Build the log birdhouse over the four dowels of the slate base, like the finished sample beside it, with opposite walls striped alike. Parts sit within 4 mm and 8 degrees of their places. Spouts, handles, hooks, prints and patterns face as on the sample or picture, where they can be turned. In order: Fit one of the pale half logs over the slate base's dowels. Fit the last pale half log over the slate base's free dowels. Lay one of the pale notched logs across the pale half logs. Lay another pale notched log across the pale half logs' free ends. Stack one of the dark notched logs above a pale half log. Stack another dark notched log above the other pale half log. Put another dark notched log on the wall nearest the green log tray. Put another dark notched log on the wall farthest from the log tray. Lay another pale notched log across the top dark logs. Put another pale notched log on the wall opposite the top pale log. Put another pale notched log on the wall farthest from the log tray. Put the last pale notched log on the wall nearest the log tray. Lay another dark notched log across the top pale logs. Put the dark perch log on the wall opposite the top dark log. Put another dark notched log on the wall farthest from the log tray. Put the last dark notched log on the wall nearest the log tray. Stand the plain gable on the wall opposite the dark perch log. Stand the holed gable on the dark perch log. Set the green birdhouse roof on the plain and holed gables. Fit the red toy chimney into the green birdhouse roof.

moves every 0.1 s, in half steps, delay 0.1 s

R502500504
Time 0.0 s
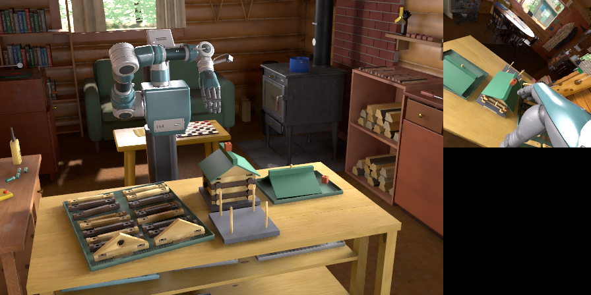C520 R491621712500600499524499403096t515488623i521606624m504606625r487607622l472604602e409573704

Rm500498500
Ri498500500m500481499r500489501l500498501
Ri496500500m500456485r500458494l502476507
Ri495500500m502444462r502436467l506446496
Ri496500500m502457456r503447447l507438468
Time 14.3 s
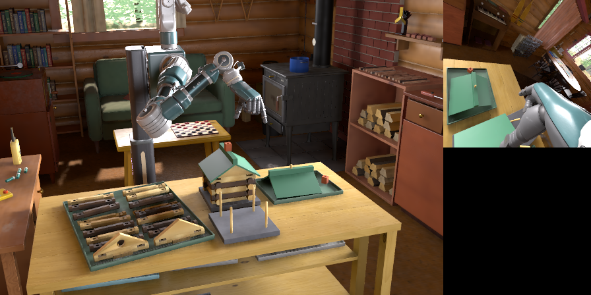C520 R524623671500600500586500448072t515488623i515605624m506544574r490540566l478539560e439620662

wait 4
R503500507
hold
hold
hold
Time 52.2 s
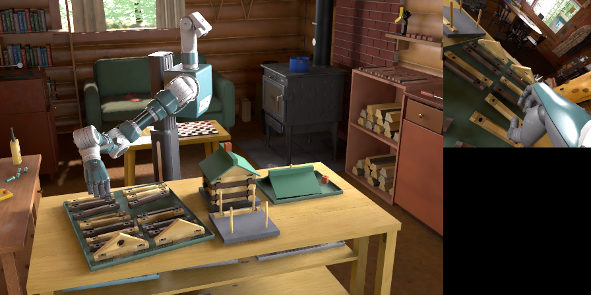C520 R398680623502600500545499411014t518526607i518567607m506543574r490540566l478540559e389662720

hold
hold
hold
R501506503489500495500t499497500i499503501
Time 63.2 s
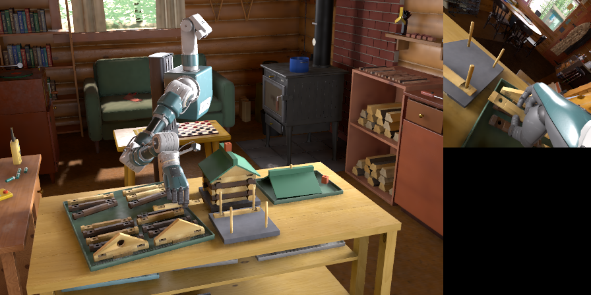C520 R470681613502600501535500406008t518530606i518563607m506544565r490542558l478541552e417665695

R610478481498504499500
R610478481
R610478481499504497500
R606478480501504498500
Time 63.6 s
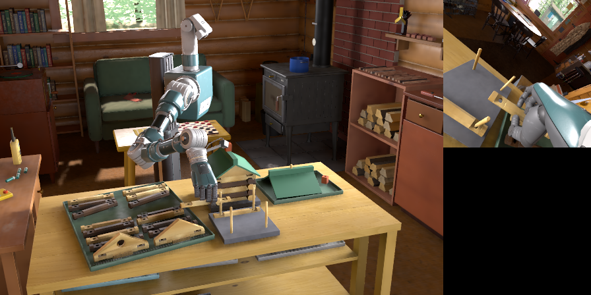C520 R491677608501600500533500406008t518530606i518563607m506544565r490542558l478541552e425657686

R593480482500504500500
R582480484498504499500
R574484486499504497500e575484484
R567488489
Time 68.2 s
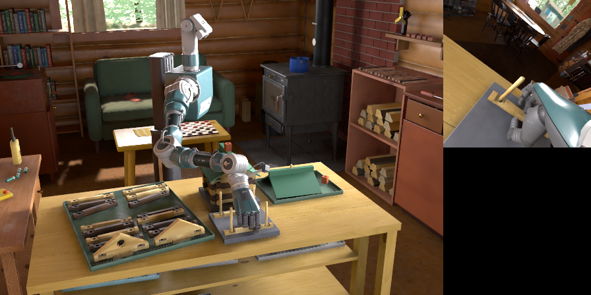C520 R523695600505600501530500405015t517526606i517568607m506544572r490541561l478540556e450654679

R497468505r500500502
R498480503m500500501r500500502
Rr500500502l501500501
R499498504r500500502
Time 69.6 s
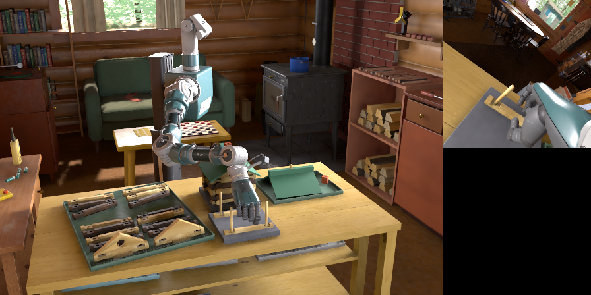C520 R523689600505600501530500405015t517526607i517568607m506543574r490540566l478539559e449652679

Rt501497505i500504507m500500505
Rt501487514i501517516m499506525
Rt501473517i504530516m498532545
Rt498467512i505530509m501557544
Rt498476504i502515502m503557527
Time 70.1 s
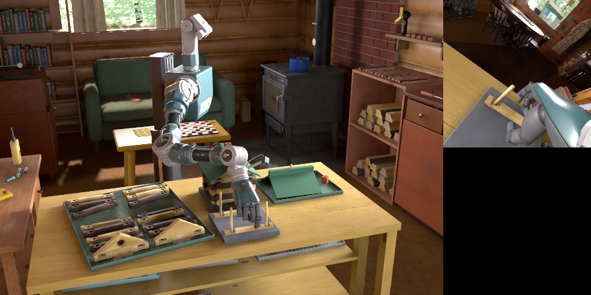C520 R523689600505600501530500405039t518514620i519588623m505547598r490540566l478539559e449652679

Rt497488499i503507499m500534506
Rt499495499m500515500
hold
hold
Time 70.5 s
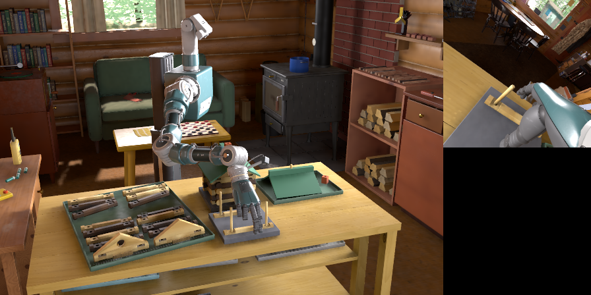C520 R523689600505600501530500405096t515490623i523605624m507603625r490540566l478539559e449652679

hold
hold
R497480505t500503501i500492501m500496500
R498458503t499509501i500487501m500491500
R498432503t499511501i500485501m500489500
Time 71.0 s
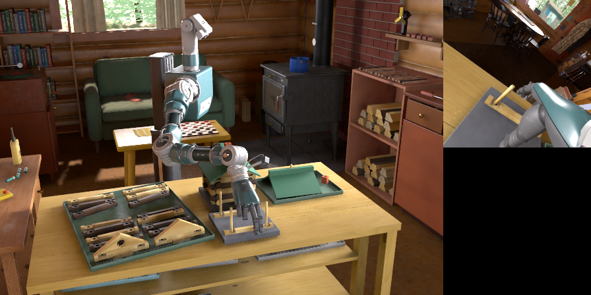C520 R522688601505600501530500405096t516488623i524604625m506606626r490540566l478539559e449652678

R499420504t500512500i500488500m500489500
R497420505t500511500i500488500m500489500
R495432508t500512500i500488500m500488500
R491444511t500514500i500488500m500488500
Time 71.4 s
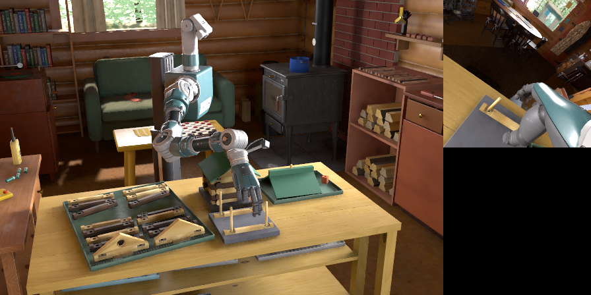C520 R522673601505600501530499405072t515502624i524586625m506592626r490540566l478539559e450647676

R487452513500498500500t500512500i500489500m500488500
R485460516t500511500i500495500m500488500e486480496
R480466520t500499500i500499500m500499500
R473472523t500504499i500496499m500498499r500501499l501500499
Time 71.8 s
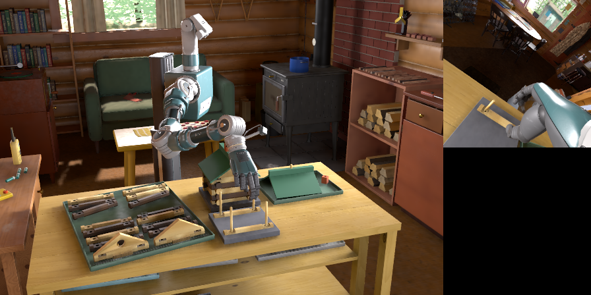C520 R520663602505600501531500405043t515517624i524573625m506577626r490540566l478539559e448643675

R471480526500498500500t500501500i500498500m500497500r500501500l501500500
R466488530t500504500
R464492534500496500500t500499500m500501500r500500501l500500501
R461498539500496500500t500505499i500498499m500499499r500500499l500500499
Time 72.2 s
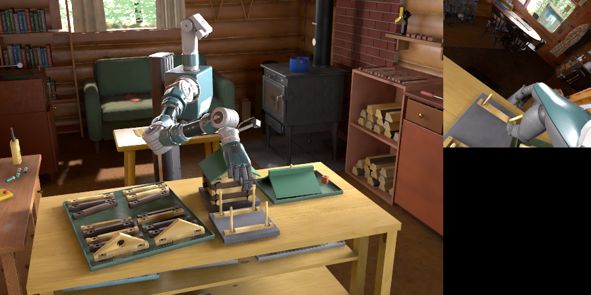C520 R514659607505600501532499405038t515519624i524571625m506573625r490541566l479539559e439639675

R457506544500496500500t500502500i499500500m500498500r500499500l500500501
R446514551500496500500t500503500i500499500m500497500l500500499
R434520557502496501500t500505500i500498500m500496500r500500498l500500498
R423522564501494503500t500500501i500501500m500499500r500500501l500500501
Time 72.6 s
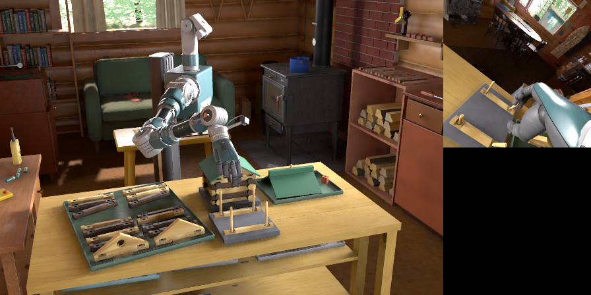C520 R505659615505600500534499406034t515522624i523571625m506572625r490540566l479539559e430646679

R417524570501494503500t500499500i500501500r500500501l500500501
R413526572501494503500m500501500
R414526573t500499500
R414526573501494503500
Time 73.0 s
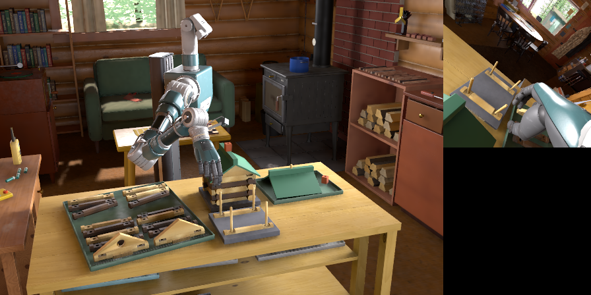C520 R486665630504600500538499407034t515522624i524571625m506571625r490540566l479539560e420667695

R414526573502494501500
R416526574502494501500
R417526573500494500500e454544585
R417528573501492503500e456536590
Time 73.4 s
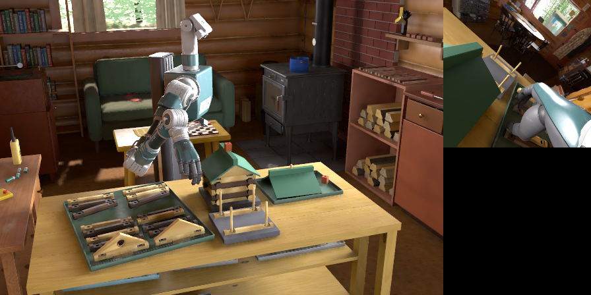C520 R470670643504600500540499409034t515522624i524571625m506571625r490540566l479539560e413676708

R417528573e462532595
R417526573502494501500e468528596
R418526571500494500500
R419526569500494500500
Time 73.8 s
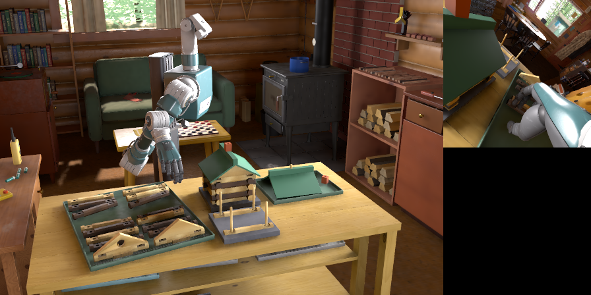C520 R452675658503600500544499410034t515522624i524571625m506571625r490540566l479539560e405683728

R421526566501494503500
R435522556
R451520542502496501500
R467524529
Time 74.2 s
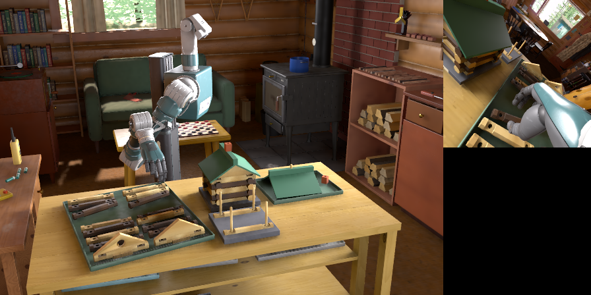C520 R436680672502600500548499412034t515522624i524571625m506571625r490540566l479539560e401686750

R478528519
R487530513
R495530508
R499522504
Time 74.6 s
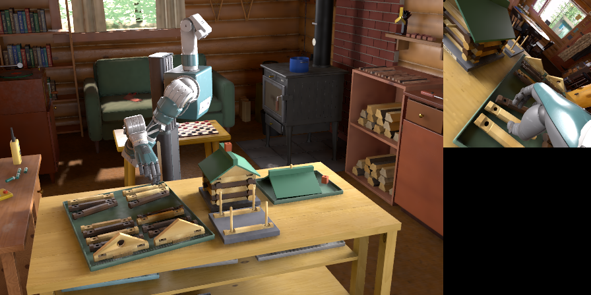C520 R430685676502600500549499413034t515522624i524571625m506571625r490540566l479539560e402687760

hold
hold
hold
hold
hold
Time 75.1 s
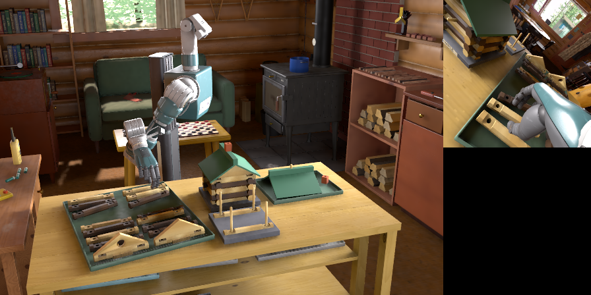C520 R430688677502600501549499413034t515522624i524571625m506571625r490540566l479539560e403688762

R504502501
R506502499
R506502499
hold
hold
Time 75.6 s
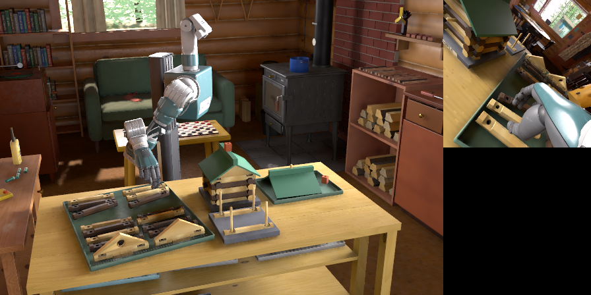C520 R431688676502600501549499413034t515522624i524571625m506571625r490540566l479539560e403688761

R492500495
R478502486
R465502477
R458502473499498502500
R461500475
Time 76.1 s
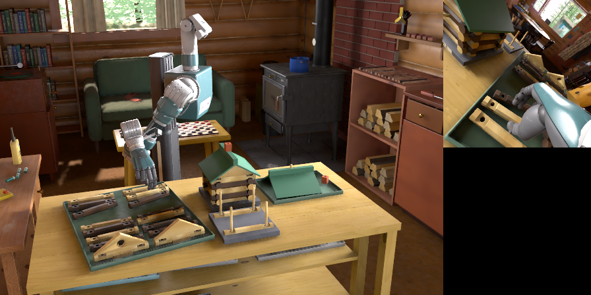C520 R426688673502600501549499413034t515522624i524571625m506571625r490540566l479539560e401687760

R473500483e493496474
R487500491
R497500498
hold
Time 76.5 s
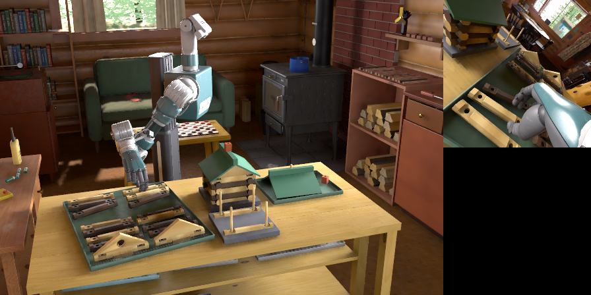C520 R420688669502600500549499413034t515522624i524571625m506571625r490540566l479539560e399685757

hold
R502502501
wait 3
R503512502500502500500
R501524503
R501530503
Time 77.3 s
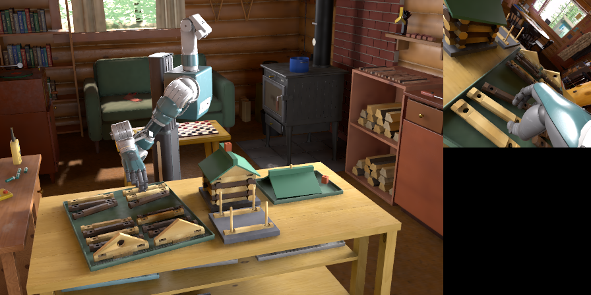C520 R420689669502600500549499413034t515522624i524571625m506571625r490540566l479539560e400686757

R501528503
R502522504
R500512507
R493506515
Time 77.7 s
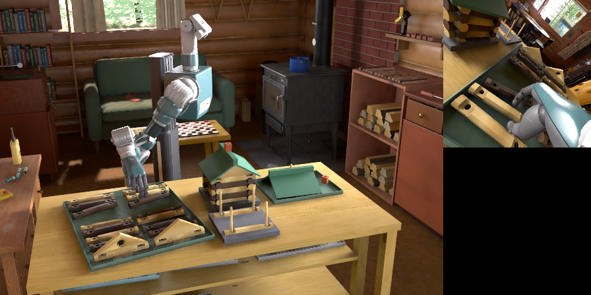C520 R419695669502600500549499413034t515522624i524571625m506571625r490540566l479539560e402687761

R489502521
R489500524
R490500522
R495500516
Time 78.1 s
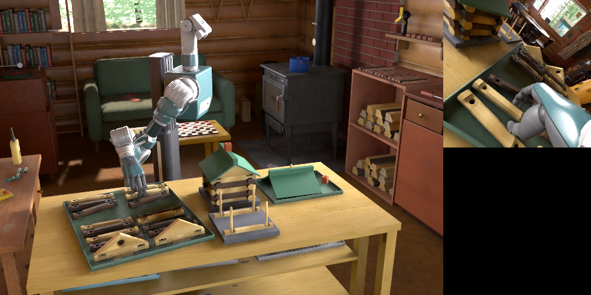C520 R417695673502600500549499413034t515522624i524571625m506571625r490540566l479539560e402687765

R499502509
hold
hold
hold
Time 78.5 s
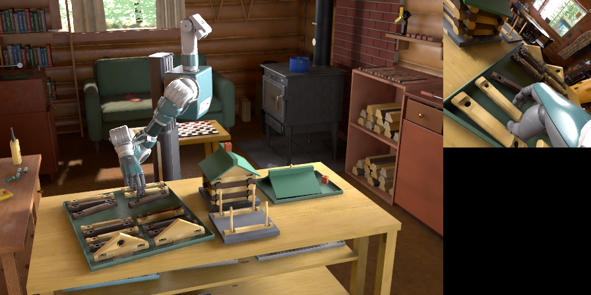C520 R416695675502600500549499413034t515522624i524571625m506571625r490540566l479539560e402687767

R506488502502502501500t500501500
R512478503502506501500t500506499i500498500m500498500r500501499l500500499
R524474506500512500500t500503500r500501500l501500500
R537476510498516499500i500499500m500499500
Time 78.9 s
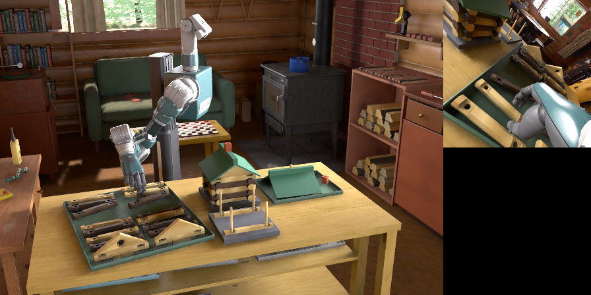C520 R417693675502600501547500412032t515524624i524571625m506571625r490540566l479539559e401686766

R541480510500516500500t501505499i500497499m500497499r500500498l500500499
R537486510500514500500t500501500i501500500m500499500r500499500l500500501
R523492505500510500500t500504499i500498500m500498500r500500499l500500499
R511498505t500497501i500500501m500500501r500500501l500500501
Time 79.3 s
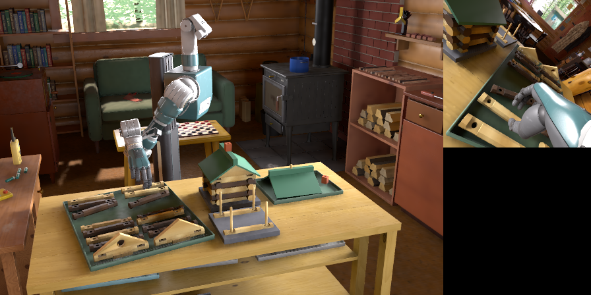C520 R424689676502600501537500407025t515528624i524568625m506568625r490540565l479539559e403688764

R503500502
hold
Rt500499500
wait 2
R503512502500502500500e510506492
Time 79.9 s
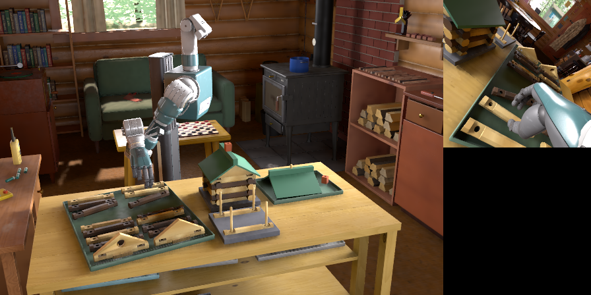C520 R425688677502600501535500406027t515526624i524568626m506568626r490540566l479539560e403688764

R503522502e516510501
R503530502
R501530503
R501526503
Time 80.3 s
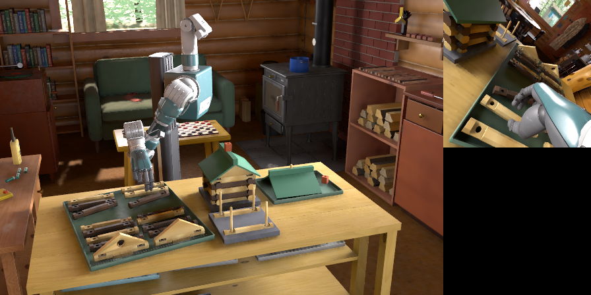C520 R425692677502600501534500406027t515526624i524568626m506568626r490540566l479539560e406690766

R501520503
R502512501
hold
hold
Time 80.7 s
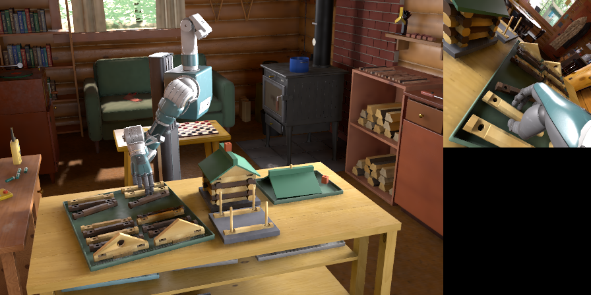C520 R425696677502600501534500406027t515526624i524568626m506568626r490540566l479539560e408690769

hold
Rt500505500i500494500m500494500
R502502501
Rt500505500i500494500m500494500
Rt500499500i500496500
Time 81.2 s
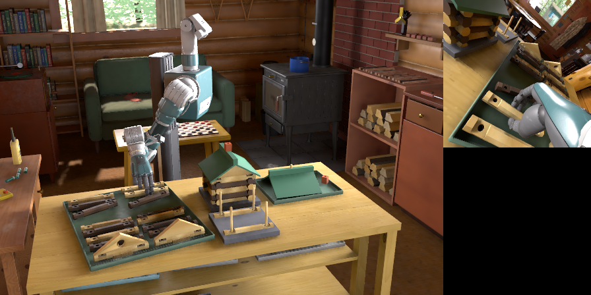C520 R425696677502600501534500406020t515529625i524563626m506563626r490540566l479539560e408690769

Rt500506499i499497499m500497499l500500499
R502500501t501513496i499495498m500495497r500500497l501500497
R501488498t502518494i499494497m500494496
R501476496500498500500i499493498
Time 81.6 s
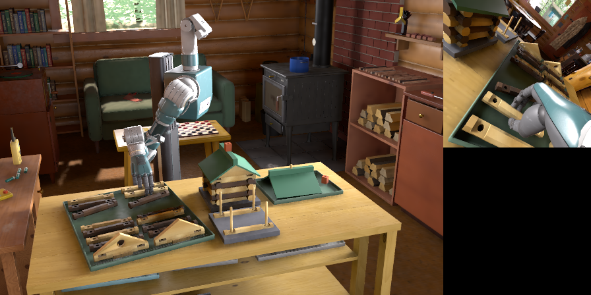C520 R425696677502600501534500406018t515530624i524562626m507562625r490540564l479539558e408690769

R497468486500496500500t501516495i499491497m499492497r500500497l501500497
R495468475500496500500t501515496
R492472464500494500500r500500497
R491476458500492500500r500500497l500500498
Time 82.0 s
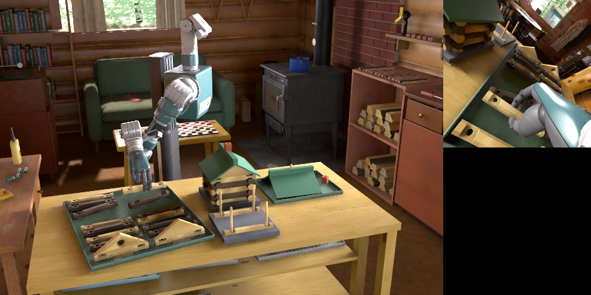C520 R424689673502600501537500407017t515530624i524562625m506563625r491540561l479539555e404688762

R488480452500490500500
R488484445500488500500
R488488435497486501500r499501498l500501498e488480423
R487490425497484501500
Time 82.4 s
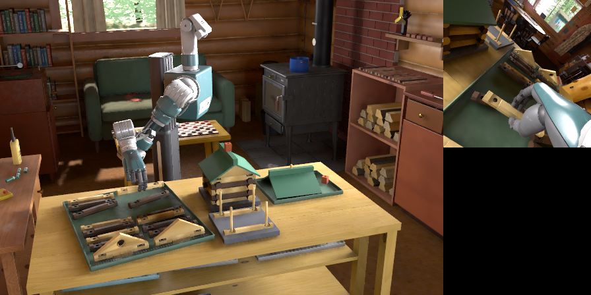C520 R421685662502600501544500410017t515530624i524562625m506562625r491540559l479539553e398684750

R487490410497480501500
R486490400499476502500
R490490398499474502500r500501499l500501499
R495488401497474501500
